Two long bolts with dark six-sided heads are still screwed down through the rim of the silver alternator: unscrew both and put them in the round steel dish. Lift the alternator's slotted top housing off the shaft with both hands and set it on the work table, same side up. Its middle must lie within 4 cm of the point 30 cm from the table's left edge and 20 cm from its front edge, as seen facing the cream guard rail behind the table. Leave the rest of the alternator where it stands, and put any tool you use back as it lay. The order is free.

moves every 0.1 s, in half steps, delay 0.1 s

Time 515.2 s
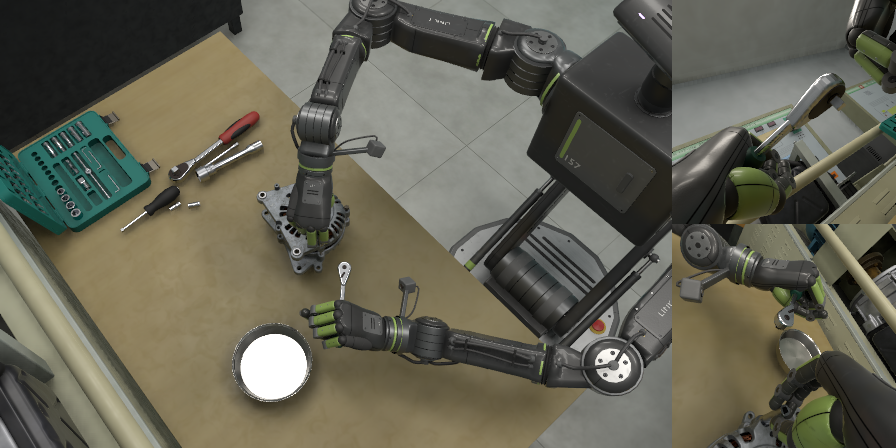C562 R492768389500600501501501400002t515540623i524557625m506556624r490542557l478541552e517727480 L482764342406534498534594492000t526433606i521456562m505460564r490464559l482467550e607755319

R502498501502396501500
R503498500502392501500
R503500497502392501500
R503498497502392501500e493488378
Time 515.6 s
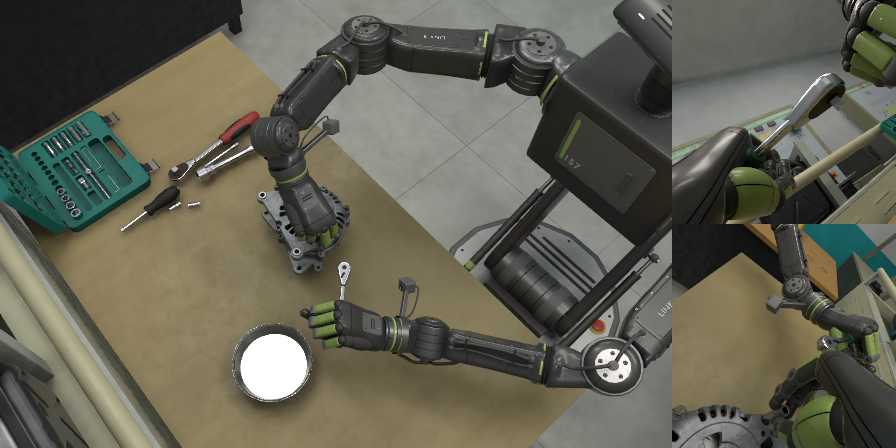C562 R491768389500600500571500429002t515540623i524557625m506556624r490542556l478542551e513729461 L482764341406534498534594492000t526433606i521456562m505460564r490464559l482467550e607755319

R503498500504412501500
R504498501504454501500
R503498503
Rt502506498r499501500
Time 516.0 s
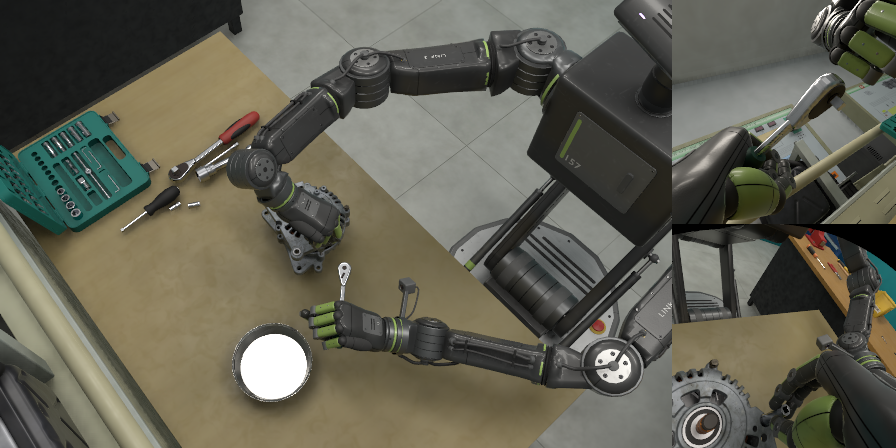C562 R491768389501600500596499472002t514540623i524557625m506556624r490542556l478542551e513727448 L482764341406534498534594492000t526433606i521456562m505460564r490464559l482467550e607755319

Rt502504499i499497499m500498499
hold
Rt501504499
R503498500499504502500t500502500i500499500m500499500
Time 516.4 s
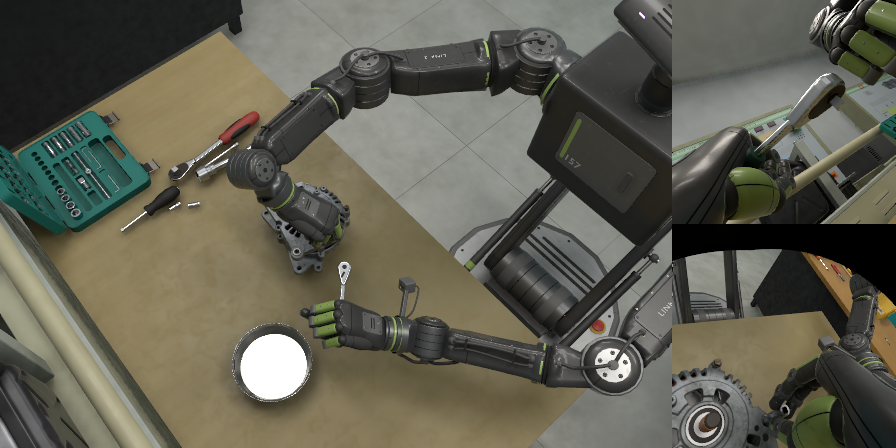C562 R491768389500600501596500472002t515539624i524557625m506556624r489543556l478542551e513727447 L482764342406534498534594492000t526433606i521456562m505460564r490464559l482467550e607755319

R503496500499514502500t499500500i500501500m500501500
R503496503500548500500t500498499i500503500m500504500
R504498501500584500500t500495499i500505500m500506500e501508594
R503498503497602500500t500492500i500507500m500507500r500498504l501498504
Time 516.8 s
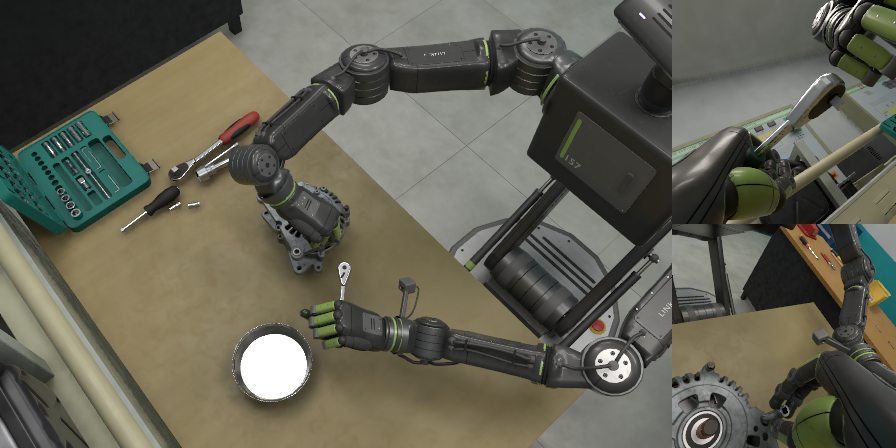C562 R491768389500600501586501450007t514538623i524560625m506559624r489543556l478542551e513728458 L482764341406534498534594492000t526433606i521456562m505460564r490464559l482467550e607755319

R503496503497606500500t500493501i500504500m500505501r500499504l500499503
R504494501496606499500m500502501r500499505l501498506
R506494499496602499500t501498501r500500502l500500503e520490583
R507494498497596500500r500500502l500500503
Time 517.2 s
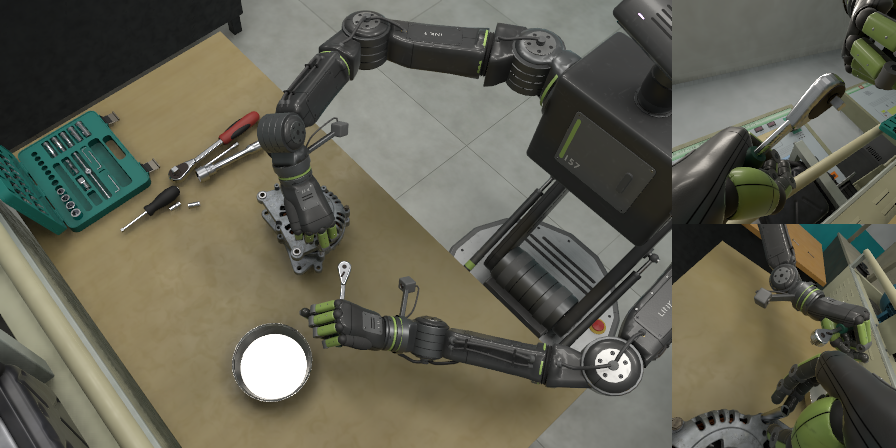C562 R491768390500600501526501403019t514530624i524564625m506565625r490542561l478540556e517728479 L482764342406534498534594492000t526433606i521456562m505460564r490464559l482467550e607755319

R507496498497590500500r500500502l500500502
R507496498497588500500
R506496499497588500500r500500502
R504496498497588500500r500500502l501500501
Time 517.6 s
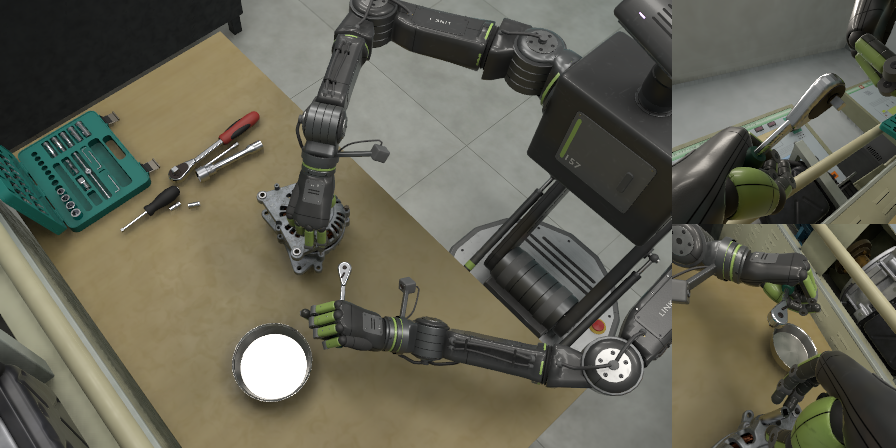C562 R492768389500600501460501408020t515529625i524564625m506564625r490542563l478539558e519725485 L482764342406534498534594492000t526433606i521456562m505460564r490464559l482467550e607755319

R504498498497594500500
R501498498498600499500r500499501
R501498498498602499500
R503498497498604499500r500499501
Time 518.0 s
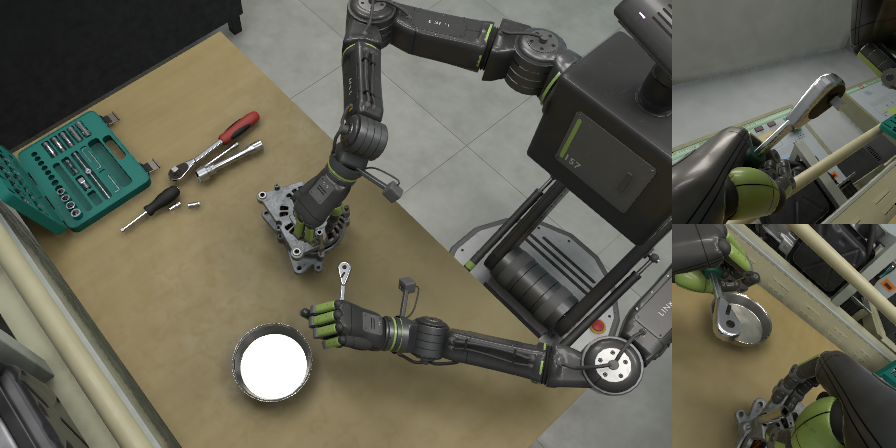C562 R492768390500600500410500456020t515529625i524564625m506564625r490541565l479539559e516725475 L482764342406534498534594492000t526433606i521456562m505460564r490464559l482467550e607755319

R501498498500606500500e483488406
R503498500501600498500e490478404
R504496501501564498500
hold
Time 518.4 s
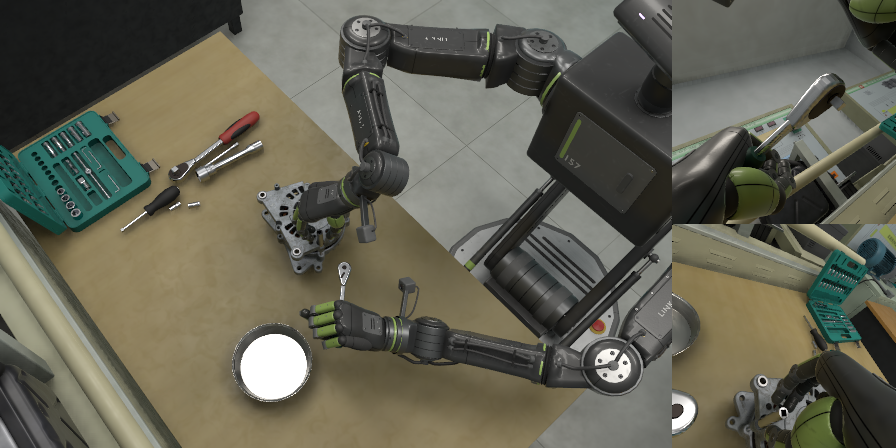C562 R492768389500600500404500527020t515529625i524564625m506564625r490540566l479539559e513722459 L482764341406534498534594492000t526433606i521456562m505460564r490464559l482467550e607756319

R503498503503504500500
hold
R504498498500500500500
hold
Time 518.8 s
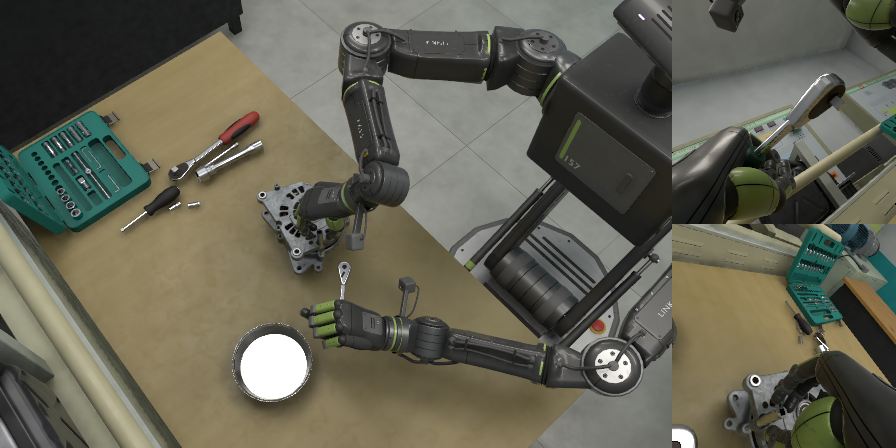C562 R492768390500600501405500531020t515529625i524564625m506564625r490540566l479539559e513722458 L482764342406534498534594492000t526433606i521456562m505460564r490464559l482467550e607756319

R503498500
Rt500506500i500496501m500495500
hold
Rt500506500i500495500m500495500
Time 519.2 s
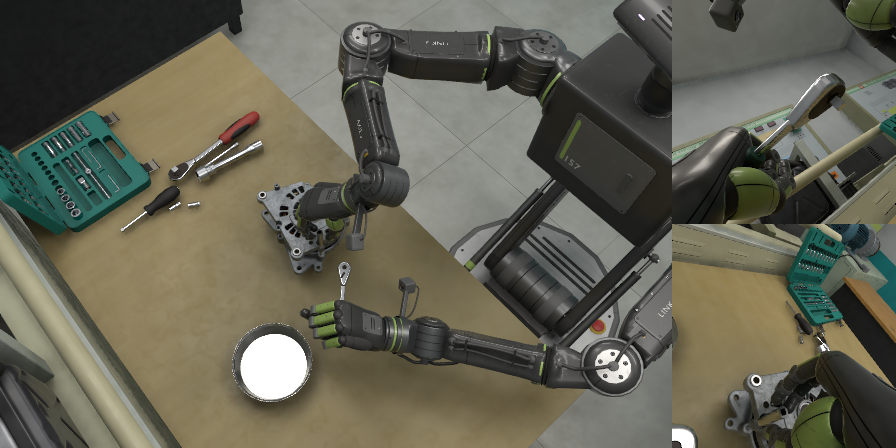C562 R492768389500600500405500531013t515533625i524562626m506561625r490540566l479539559e513722458 L482764342406534498534594492000t526433606i521456562m505460564r490464559l482467550e607756319

Rt500502499i499498499m500499499
Rt500506498i499496499m500497499r500500499
Rt500502500i500497500m500497500r501500500
Rt500503500i500499500m500499500
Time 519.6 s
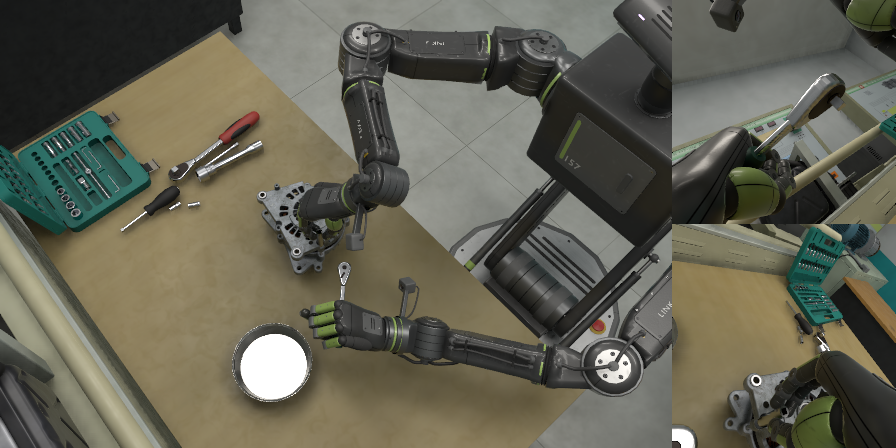C562 R492768389500600500405500531005t515538624i524558625m506557625r490540566l479539559e513722458 L482764341406534498534594492000t526433606i521456562m505460564r490464559l482467550e607756319

Rt501506498i499497499m500498499r500500497l500500498
R503498500500494500500t501504498i499499499m500500499
R503498500502456501500t500504498i500497499m500498499l500500497
R503496500502416501500t500505499i500496499m500497499r500500497e507500573
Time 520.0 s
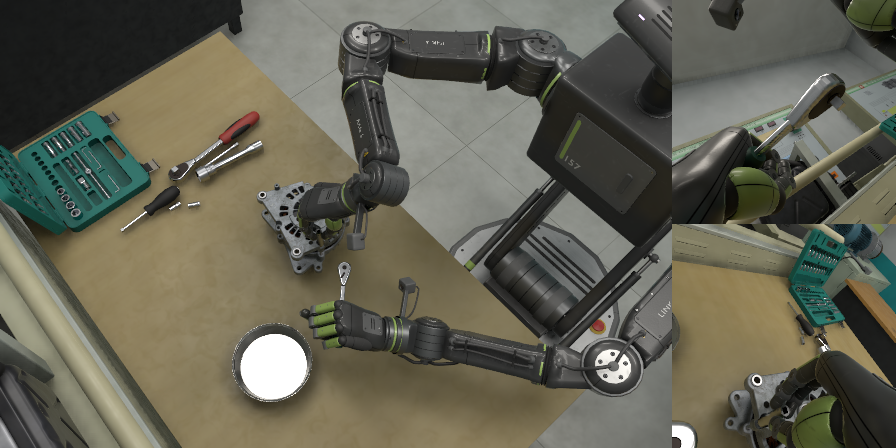C562 R492768389500600501402500519004t516539623i523558625m506557624r490540563l478540557e513722461 L482764341406534498534594492000t526433606i521456562m505460564r490464559l482467550e607756319

R503494503502396501500t500506499i499495499l501501498 Le497490500
R503494503502394501500t500507498r500500497l501501498
R502496501499394502500t500508497i499494498m500497499r500500497l501501498
R503498500499396502500t500509497l500500498
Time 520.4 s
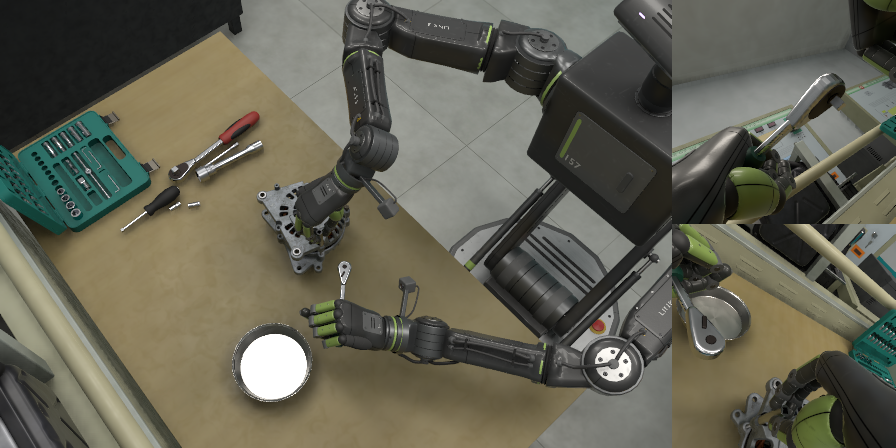C562 R492768390500600501417501445002t516540624i524558625m506556624r490540560l479541554e517723479 L482764342406534498534594492000t526433606i521456562m505460564r490464559l482467550e606754319

R502496501499404502500r500501498l500500498
R500494500499412502500r500501498l500500498
R500496500500414500500l500501498
R500498500502414501500
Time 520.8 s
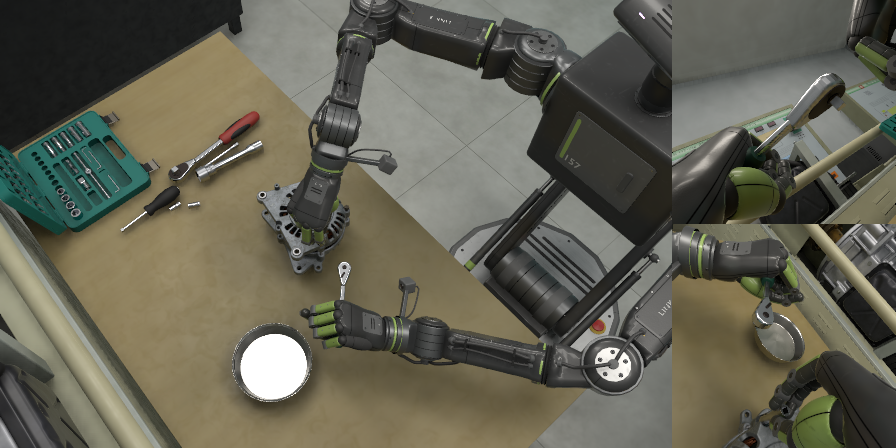C562 R492768390500600501470501405002t515540624i524557625m506556625r490541557l478541552e519726484 L482764342406534498534594492000t526433606i521456562m505460564r490464559l482467550e606754319

R498498499502414501500m500496498r499501499
R498498499502408501500
R500498500500398500500
R503498500500394500500
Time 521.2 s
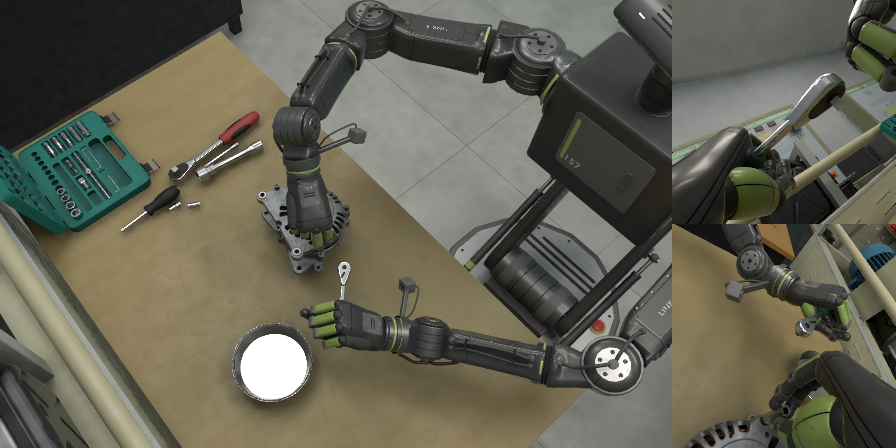C562 R491768389500600501538501407002t515540624i524557625m506556624r490542556l478542551e515729474 L482764342406534498534594492000t526433606i521456562m505460564r490464559l482467550e606754319

R503500500502392501500
R503500500503392503500e488490382
R503498500504398501500
R503498500504432501500
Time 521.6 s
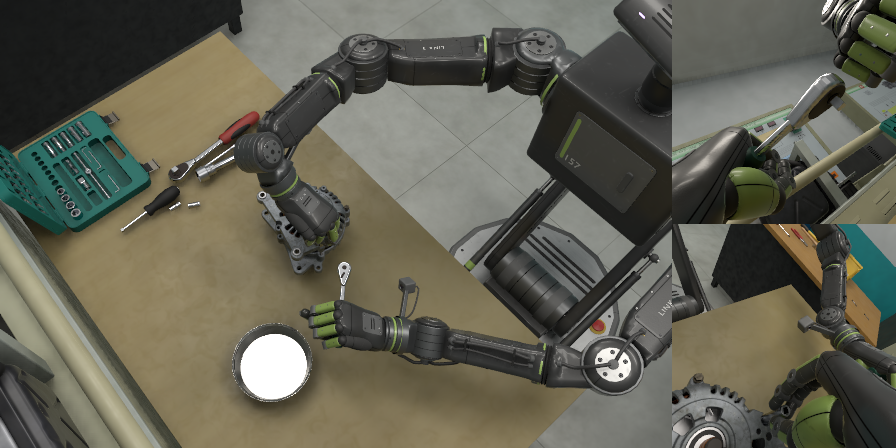C562 R491768389500600500592500461002t515540624i524557625m506556624r490542556l478542551e513728452 L482764341406534498534594492000t526433606i521456562m505460564r490464559l482467550e606754319

R503498500502472501500
R503498503
Rt502505499i499497499m500498500r500501499
Rt502504499r500501500
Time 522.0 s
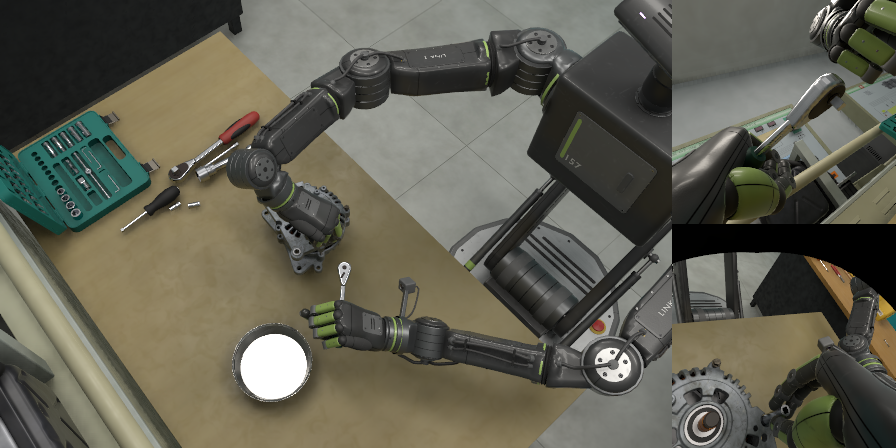C562 R491768389500600500596500472002t515539624i524557625m506557625r490542556l478542551e513727448 L482764342406534498534594492000t526433606i521456562m505460564r490464559l482467550e606754319

R503498500502504501500t500502500i500499500m500499500
R503498500502512501500t499500500i500501500m500501500r500499500
R502498501500546500500t499498500i500503500m500503500
R502498501500582500500t500496500i500505500m500505500e499504590
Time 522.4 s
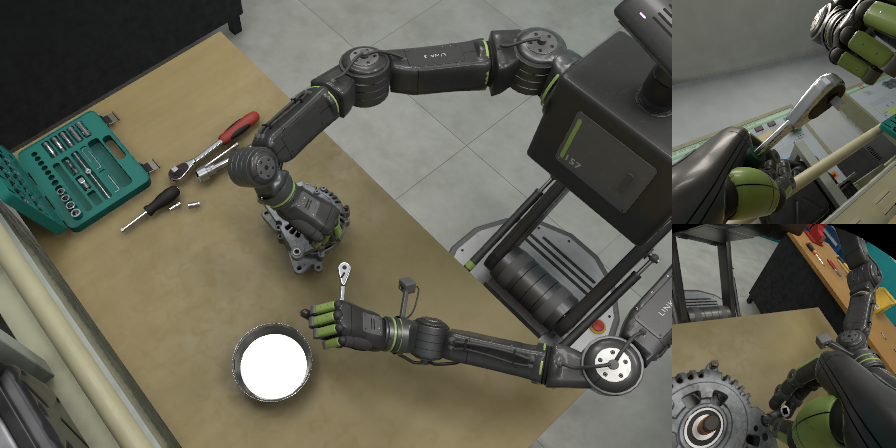C562 R491768389500600501591501458005t514538624i524558625m506558625r490542556l478542551e513728452 L482764341406534498534594492000t526433606i521456562m505460564r490464559l482467550e606754319

R503496503497602500500t500492500i500507500m500507500r500499502l500499501
R506494502497606500500i500504500m500505500r500499506l501498505
R506494499496604499500r500499505l500499504
R506494499496602499500t501498500l500499503
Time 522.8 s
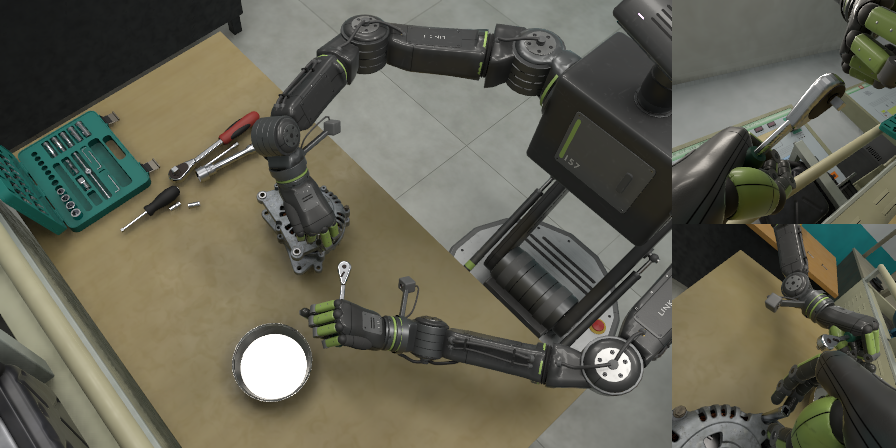C562 R491768390500600502537502407019t514530624i524564625m506564625r490540561l478540555e515729474 L482764342406534498534594492000t526433606i521456562m505460564r490464559l482467550e606754318

R506494499497596500500r500500502l500500502e521484563
R507494498496590502500r500500502
R507496498497588500500r500500502l501500502
R506496499496588499500r500500502
